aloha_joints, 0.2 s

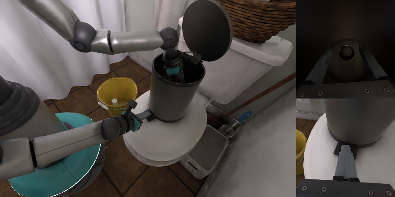R joints 6 -2 -35 61 -138 16 -47, 397 121 446, 57 60 -56, 73 -68 1, 0. L joints 27 8 -4 72 18 -74 157, 537 174 551, 40 -17 -90, -39 -92 0, 68. Torso joints 49. Camera 365 -201 966, 5 62 -78, 100 -1 6
[0.471, 0.131, -0.067, 1.249, 0.321, -1.297, 2.749, 0.85, 0.104, -0.041, -0.617, 1.064, -2.408, 0.272, -0.813, 0.00, 0.049]

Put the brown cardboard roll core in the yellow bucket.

[0.468, 0.119, -0.063, 1.158, 0.318, -1.207, 2.720, 0.85, 0.106, -0.043, -0.616, 1.053, -2.411, 0.276, -0.812, 0.00, 0.048]
